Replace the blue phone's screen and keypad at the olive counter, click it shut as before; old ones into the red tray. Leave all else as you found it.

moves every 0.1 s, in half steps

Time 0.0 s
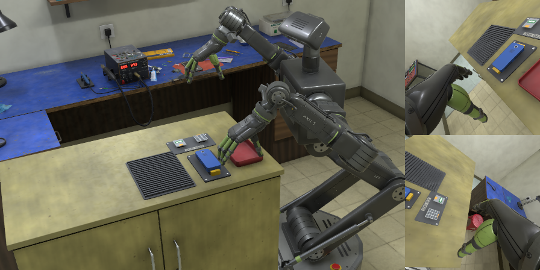C529 R494680676500600501401500488096t515488623i521606624m504606625r487607622l472604602e523651754 L519700577499600500599501512096t515512623i521394624m504394625r487393622l472396602e603696567

R501498502 L501498502
R501494502 L501494502
R501482502e501484497 L501482502e500486500
R501468504e499468498 L501466502e500470500
R501454504e501456497 L500452504e500456500
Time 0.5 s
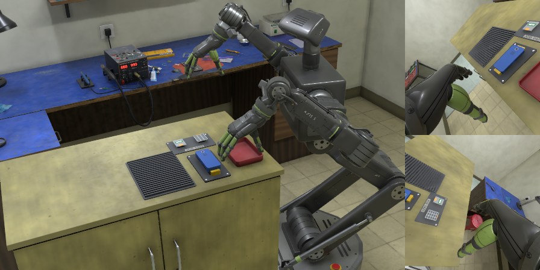C529 R494675676500600501401500488096t515488623i521606624m504606625r487607622l472604602e524647754 L519695577499600500599500512096t515512623i521394624m504394625r487393622l472396602e603692567

R499446503e502454495 L500444504e501448502
R501450502e502456495 L501448502e500454500
R501456502e501458497 L501454502e500460500
R501458502e499458498 L501458502e500464500
R501454502e499456498 L501454502e500460500
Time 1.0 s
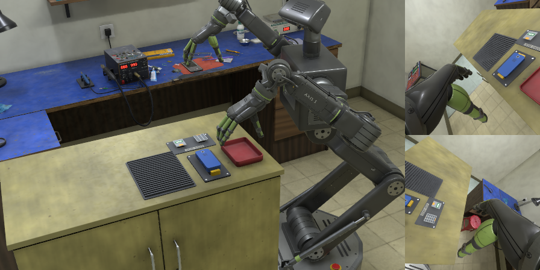C529 R494662676500600501401500488096t515488623i521606624m504606625r487607622l472604602e524635753 L519682577499600500599501512096t515512623i521394624m504394625r487393622l472396602e603679567

R501456504e499456498 L501454502e500460500
R501458504e499458498 L501456502e500460500
R501464504e499460498 L501462502e499468498
R501476502e497468499 L501474504e497482497
R501490502
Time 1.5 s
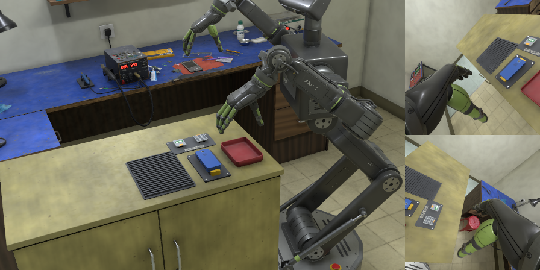C529 R494653676500600501401500488096t515488623i521606624m504606625r487607622l472604602e524625754 L519673577500600500599500512096t515512623i521394624m504394625r487393622l472396602e603669567

L501498502
hold
hold
R503496503
B500501501
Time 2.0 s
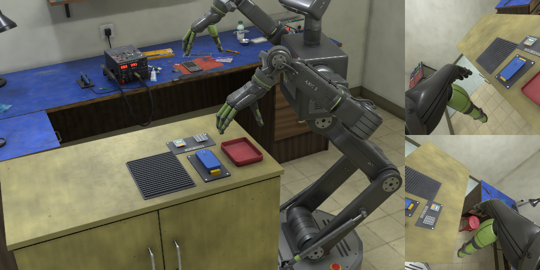C529 R494653676500600501401500488096t515488623i521606624m504606625r487607622l472604602e523624754 L519674577499600500599500512096t515512623i521394624m504394625r487393622l472396602e603670567

B498506503
B496515507
B493525512
B491533517
B488540521
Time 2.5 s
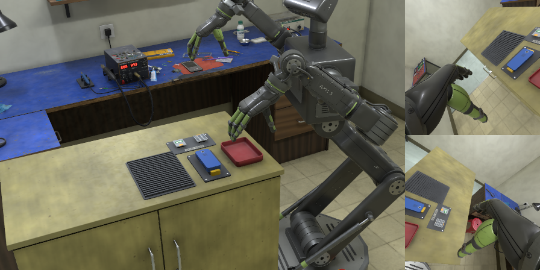C529 R500653661500600500401500483096t515488623i521606624m504606625r487607622l472604602e526624742 L529673563500600500599500517096t515512623i521394624m504394625r487393622l472396602e611670558

B486546524
B485550526
B484553527
B483555528
B483556529
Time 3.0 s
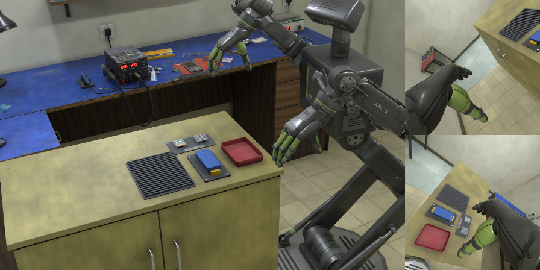C529 R515653628500600501403500475096t515488623i521606624m504606625r487607622l472604602e534624709 L553674533499600500597500525096t515512623i521394624m504394625r487393622l472396602e637670534

B484555529
B484553527
B485549525
B487544523
B490537519
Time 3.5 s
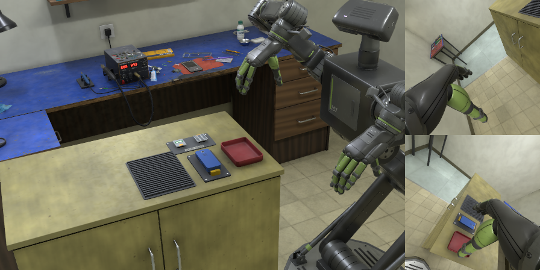C529 R537653592500600501406500465096t515488623i521606624m504606625r487607622l472604602e546624677 L585674502499600500593501535096t515512623i521394624m504394625r487393622l472396602e666669513

B492529515
B494521511
B496513507
hold
hold
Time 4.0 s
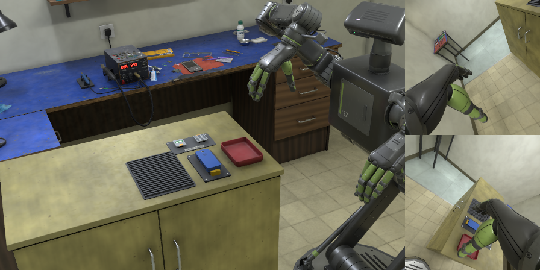C529 R544653583500600501408500462096t515488623i521606624m504606625r487607622l472604602e551624666 L594673494499600500592501538096t515512623i521394624m504394625r487393622l472396602e677669506

hold
hold
hold
hold
hold
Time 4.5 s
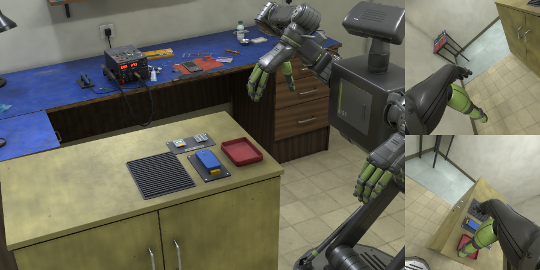C529 R543653583500600501408500462096t515488623i521606624m504606625r487607622l472604602e551624666 L593674494499600500592500538096t515512623i521394624m504394625r487393622l472396602e677670506

hold
hold
hold
L501498502
L502500499
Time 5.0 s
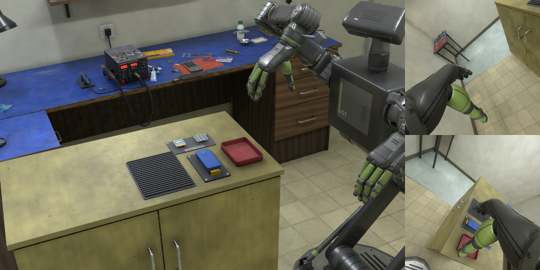C529 R543653583500600501408500462096t515488623i521606624m504606625r487607622l472604602e551624666 L593674494499600500592500538096t515512623i521394624m504394625r487393622l472396602e677670506

L501504497503498501500
L498508494506496504500
L494514489508494505500
L492520486510494505500
L488528485513492506500
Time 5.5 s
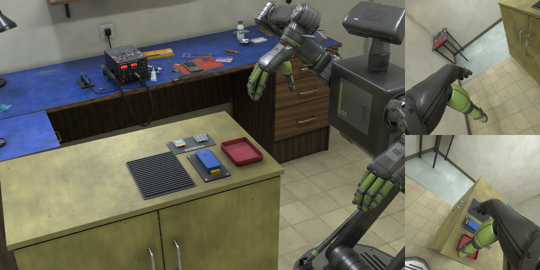C529 R543653583500600501408500462096t515488623i521606624m504606625r487607622l472604602e551624666 L592677491496600506591501542096t515512623i521394624m504394625r487393622l472396602e676674506

L484532487515492507500
Re501500497 L476536488515492507500e485540493
L469540491515494507500e473546491
L454542496518496508500e462548489
L443544502517496506500e458540490
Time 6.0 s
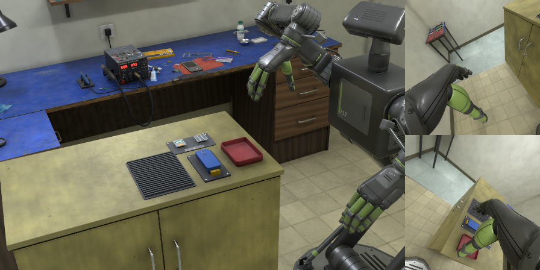C529 R543653583500600501408500462096t515488623i521606624m504606625r487607622l472604602e551624666 L583688489488597523588500547096t515512623i521394624m504394625r487393622l472396602e671684504

L437540509515498505500e454536492
L429536516514500503500e448528492
L424532525511502502500e441520492
L420526530507504502500e438514494
L418518538505506502500e438506496
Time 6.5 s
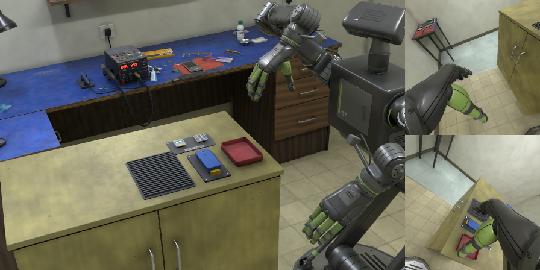C529 R543653583500600501408500462096t515488623i521606624m504606625r487607622l472604602e551624666 L562697494487593533589496545096t515512623i521394624m504394625r487393622l472396602e656691502

L419510541501506502500e435496497
L423504544498506501500e435488499
L425500544496506500500e441484501
L431494543493506498500e441478503
L440490540491504499500e450474504
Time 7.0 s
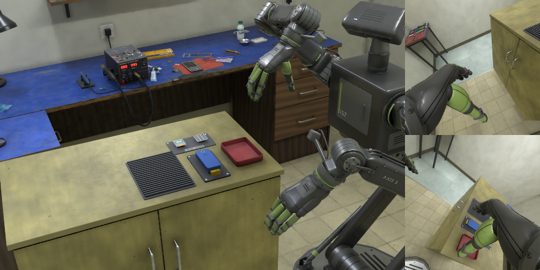C529 R543653583500600501408500462096t515488623i521606624m504606625r487607622l472604602e551624666 L542698505490595531592497540096t515512623i521394624m504394625r487393622l472396602e638688502

L448488537489504500500e453472505
L456488532489504500500e462474506
L463486527489502500500e468472506
L472486521491502499500e474476505
L480490516492502501500e480484503
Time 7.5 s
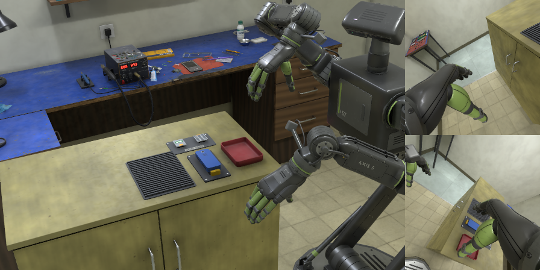C529 R543653583500600501408500462096t515488623i521606624m504606625r487607622l472604602e551624666 L532696512492597523593499537096t515512623i521394624m504394625r487393622l472396602e628680503

L487490511e484490504
L494494507498500501500e493492505
hold
hold
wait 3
L502494506
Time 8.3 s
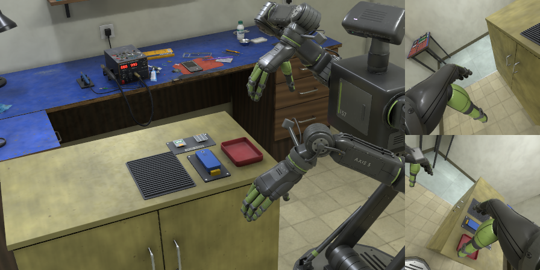C529 R543653583500600501408500462096t515488623i521606624m504606625r487607622l472604602e551624666 L530695512492597522593500537096t515512623i521394624m504394625r487393622l472396602e627679504

hold
hold
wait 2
Rr500497501
Ri501500500m501500500r500476499l501488505
Ri502500500m502500500r501442481l505457504
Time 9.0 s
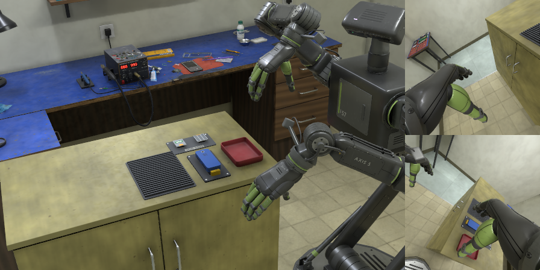C529 R543653583500600501408500462096t515488623i521606624m504606625r487600623l472602603e551624666 L530695513492597522593500537096t515512623i521394624m504394625r487393622l472396602e627679504

Rr502439455l507437481
Ri502500500r502461450l505449456
Rl503476457
Rr501499488
Rl500501491
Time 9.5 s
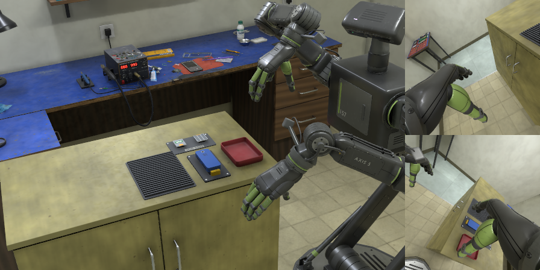C529 R543653583500600501408500462096t515488623i524605624m506606625r489540571l479538564e551624666 L530695513492597522593500537096t515512623i521394624m504394625r487393622l472396602e627679504

Rr501500498l500501497
Rr500500498l500501497 Li499500500m500510500r500504501
Rr500501496 Li497500500m500534493r500524499l501512505
Li495500500m501555471r501558481l505543504
Rr500500498 Li495500500m502550457r502560455l507563481
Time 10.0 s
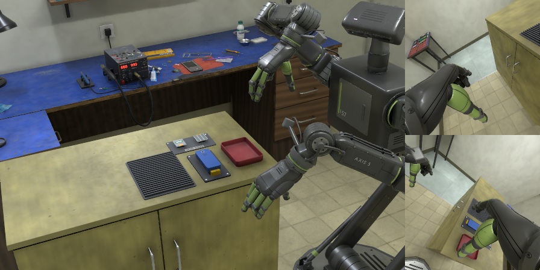C529 R543653583500600501408500462096t515488623i524605624m506606625r490541567l478539560e551624666 L530695513492597522593500537080t515512623i517395624m505440609r487436614l475424609e627679504

Lm502528461r502539451l505551456
Lm501509479r502512466l503524457
Lm501503491
Lm500500494r501500497l500499491
Lr500500498l500499497
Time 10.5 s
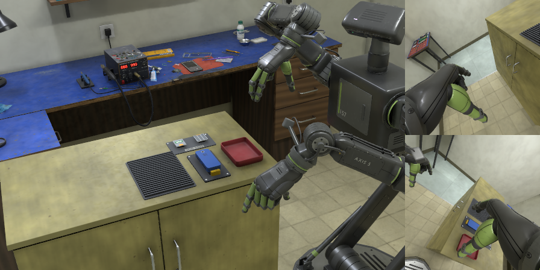C529 R543653583500600501408500462096t515488623i524605624m506606625r490540566l478539560e551624666 L530695513492597522593500537072t515512623i515395624m506457575r490460570l478462561e627679504

R500500504t500505501i500493501m500494500 L500498506t500495502i500510502r500499496l500499497
R488512509t500512501i500485501m500488500 L496504519t500488501i500517498
R473526514t500512501i500486501m500488500 L488512537t500489501i500516497
R456542519t500513500i500489500m500488500 L480522555t500489499i500513489r500500499
R443552524t500512500i500496500m500488500 L474528568t500490494i501512485
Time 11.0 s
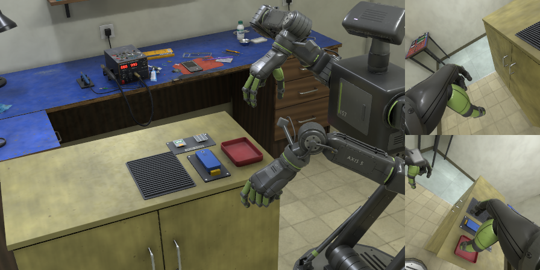C529 R536660585500600501408500462072t515503624i524589626m506591625r490540566l478539560e548627669 L527699521491597522593500537047t515498624i515416618m506456574r490460566l478461560e624680504

R436562529t500506500i500496500m500494500 L470532578497500499500t500488487i500506490
R434564529t500505500i500496500m500495500 L467534583t500488484i500503493
R432566530m501497500 L468534585t499495491i500501497
R432566528t500505500i500499500r500500499 L471534582t500497495i500500499
R432566528498502501500t501515499i499495500m500492499r500500497l501500498 L476530571t500496499i501504499m500500499r500500499l500500499e464506518
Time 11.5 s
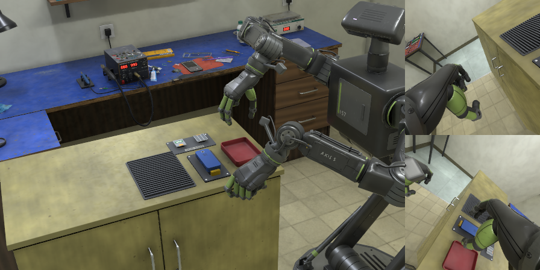C529 R519677592500600501408501462060t515510624i524584626m507584625r490540566l478539560e538639678 L519707540492598521593500537031t515486609i516422608m506456574r490460566l478461559e613684509

R432566528t500505500i500498500m500497500r500500499l501500500e477542530 L480524559t501498498i500501500m500501500r499500500l501500500e468504518
R434566529t500497500i500499500m500501500r500500501 L485516544t500496501i501506498m500500499r500500499l501500499
R435568527l500500501 L489510534t501500498i500498500m500500501r500500501l500500501
R439578525 L496508519i500498500
R446578522i500501500
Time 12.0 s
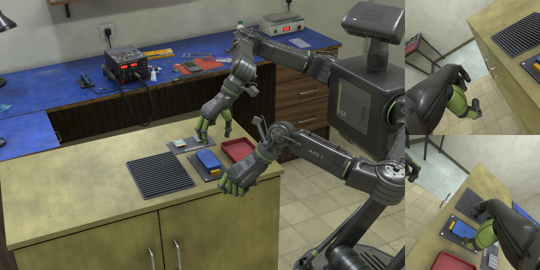C529 R500698599501600500407501463057t515511624i524583626m507583625r490540566l479539559e532650685 L515712551492598521593499537028t517483607i516423607m506456574r490460566l478461560e607685513

R463572516
R476562511
R489548506
R497536503
R501518502 L501498502
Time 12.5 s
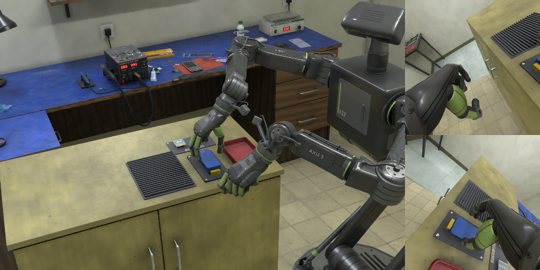C529 R495713601500600500407500462058t515511624i524583626m507583625r490540566l479539559e530659687 L515712551492597521593500537028t517483607i516423607m506456574r490460567l478461560e607685512

hold
R503498501
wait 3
R503496503
R503494503
hold
